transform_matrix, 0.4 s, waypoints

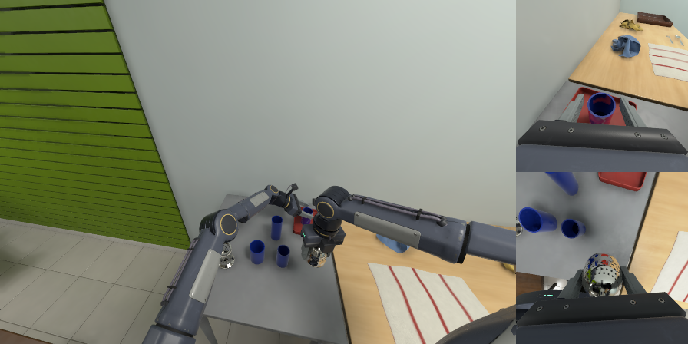R 390 -155 192, 0 1 -100, 17 -98 -1, 66. L 675 -193 91, 11 -86 -50, -99 -12 0, 66. Camera 62 6 718, 83 6 -56, 8 -100 0
right matrix: 0.985 0.172 -0.001 0.390 0.172 -0.985 0.009 -0.155 0.000 -0.009 -1.000 0.192; gripper: 0.066
left matrix: 0.057 -0.993 0.107 0.675 -0.498 -0.121 -0.859 -0.193 0.865 -0.004 -0.502 0.091; gripper: 0.066

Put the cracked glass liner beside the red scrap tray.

right matrix: 0.985 0.173 -0.001 0.390 0.173 -0.985 0.008 -0.156 0.000 -0.008 -1.000 0.192; gripper: 0.061
left matrix: 0.058 -0.993 0.106 0.674 -0.499 -0.121 -0.858 -0.193 0.865 -0.004 -0.502 0.134; gripper: 0.086
